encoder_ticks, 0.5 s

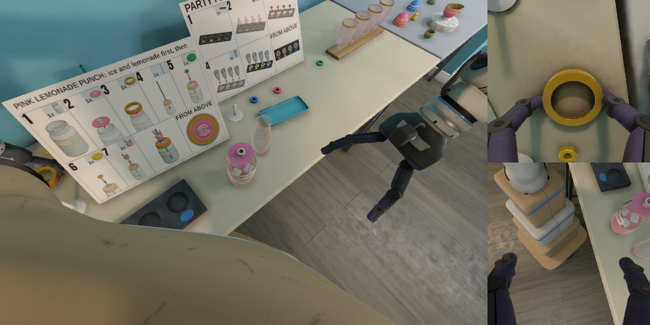R joints 104 28 -101 103 -63 37 128, 303 -102 212, -38 38 -85, 71 71 0, 126, tips 0 -74 146, 0 73 147. L joints 56 104 -104 90 -42 8 33, 103 656 16, 0 0 -100, -71 71 0, 66, tips 0 47 146, 0 -36 146. Torso joints 492. Base. Camera 80 26 582, 44 17 -88, 37 -93 0
3233,2369,894,3224,1334,2467,3501,126,0,-74,146,0,73,147,2690,3234,861,3069,1575,2142,2426,66,0,47,146,0,-36,146,492,0,0,2048

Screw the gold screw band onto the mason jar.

3226,2364,894,3281,1375,2369,3415,107,0,-63,147,0,61,148,2691,3272,907,3105,1527,2143,2420,51,0,19,142,0,2,134,492,0,0,2048
